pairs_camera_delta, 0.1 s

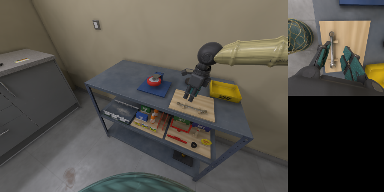R 259 -5 576, 0 69 73, 69 -53 49, 40. Camera 467, 0 -77 -64

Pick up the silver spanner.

position x=+9 y=+14 z=+0 rotation rx=-3.7 ry=-6.1 rz=-5.9
